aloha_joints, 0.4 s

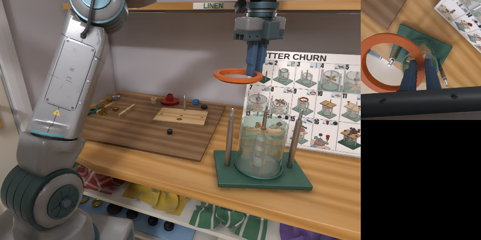R joints 19 25 -54 68 20 97 -104, 358 -401 253, -1 0 -100, 59 -81 0, 13. Torso joints 394. Base. Camera -259 -333 390, 89 17 -42, 19 -98 0
[0.329, 0.429, -0.947, 1.186, 0.342, 1.688, -1.821, 0.12, 0.394, 0.000, 0.000, 0.000]

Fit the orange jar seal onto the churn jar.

[0.548, 0.534, -0.883, 1.039, 0.404, 1.731, -2.016, 0.00, 0.394, 0.000, 0.000, 0.000]
